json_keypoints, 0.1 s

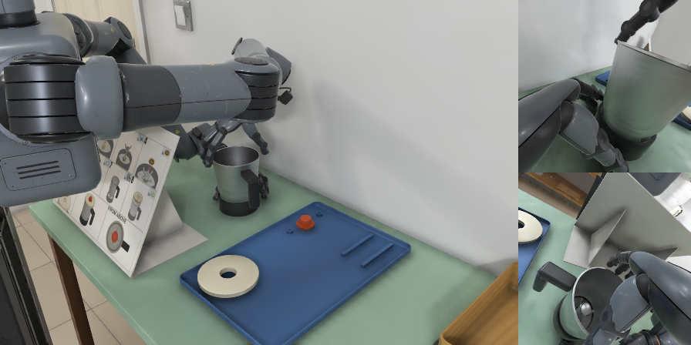R 428 138 138, 0 0 -100, -100 1 0, 96, tips 17 -24 116, 30 119 115, 6 119 117, -19 119 114. L 442 173 18, -28 -79 -55, -92 38 -8, 96, tips 17 13 122, 29 -106 123, 6 -107 125, -13 -40 66. Base. Camera 140 -845 618, 29 84 -45, 94 -35 -4
{"right": {"points": [427.6, 138.3, 258.4, 486.2, 137.4, 138.7, 370.2, 138.1, 138.2], "thumb": [17.1, -24.0, 116.3], "index": [30.5, 118.5, 115.3], "middle": [5.6, 118.8, 117.4], "ring": [-19.2, 118.7, 113.7]}, "left": {"points": [475.1, 267.5, 83.6, 388.5, 195.1, 12.8, 495.2, 150.7, 22.7], "thumb": [17.2, 12.6, 121.9], "index": [29.1, -106.3, 123.0], "middle": [5.6, -106.9, 125.0], "ring": [-13.1, -40.3, 66.3]}, "base": [0.0, 0.0, 0.000]}

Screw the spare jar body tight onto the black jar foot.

{"right": {"points": [427.9, 138.2, 256.4, 486.4, 137.3, 136.6, 370.4, 137.8, 136.2], "thumb": [17.0, -25.4, 115.3], "index": [30.2, 118.4, 115.4], "middle": [5.6, 119.2, 117.2], "ring": [-19.2, 119.1, 113.4]}, "left": {"points": [474.8, 267.0, 83.4, 388.1, 194.6, 12.6, 494.8, 150.2, 22.4], "thumb": [16.4, 12.9, 121.8], "index": [29.3, -106.6, 123.1], "middle": [5.6, -106.4, 124.9], "ring": [-13.3, -40.6, 66.2]}, "base": [0.1, 0.0, 0.000]}
